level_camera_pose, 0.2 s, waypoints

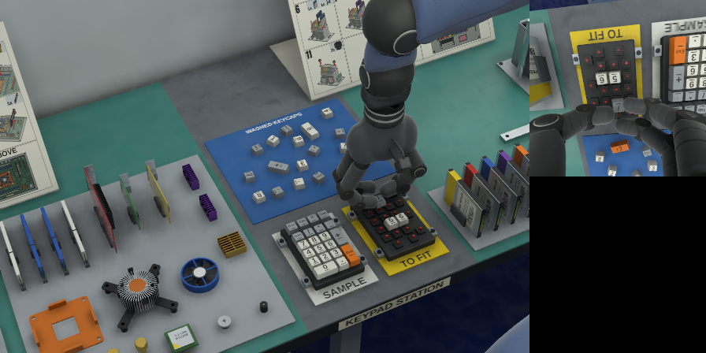R 148 1067 989, 0 100 0, -96 0 -27, 5, tips 0 -16 159, 15 16 161, -15 8 159. Camera 1964, -2 72 70, 100 3 0
R537767497500600500404500473005t500500500i500500500m500500500

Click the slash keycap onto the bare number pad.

R537768497500600500404500473000t500504497i500494497
